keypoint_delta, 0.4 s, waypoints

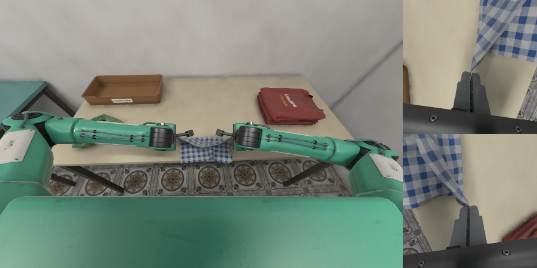R 161 545 365, 1 83 56, 0 -56 83, 1. L -134 548 365, 0 83 56, -1 56 -83, 1. Base. Head 0 55. Camera 1486, 0 82 57, 100 0 0

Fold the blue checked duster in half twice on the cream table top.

R503438545500515464500525459 L498437545499516465499526461 B500500500
